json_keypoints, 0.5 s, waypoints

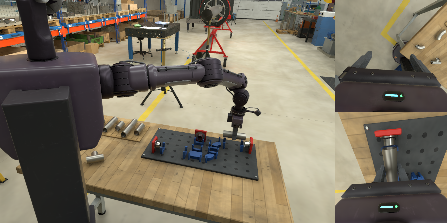R 155 -774 87, 0 0 -100, -83 56 0, 33. L 441 325 309, 0 0 -100, 0 -100 0, 110. Base. Camera -690 -119 713, 85 -30 -44, -32 -95 3
{"right": {"points": [155.1, -774.6, 207.4, 176.8, -789.4, 87.4, 132.7, -759.6, 87.5]}, "left": {"points": [441.3, 325.0, 429.4, 441.0, 260.2, 309.3, 441.0, 390.2, 309.5]}, "base": [0.0, 0.0, 0.000]}

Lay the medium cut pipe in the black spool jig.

{"right": {"points": [154.8, -773.4, 196.9, 172.4, -785.5, 76.8, 136.6, -761.4, 76.9]}, "left": {"points": [440.9, 324.8, 429.7, 440.7, 259.9, 309.6, 440.7, 389.9, 309.7]}, "base": [0.0, 0.2, 0.000]}
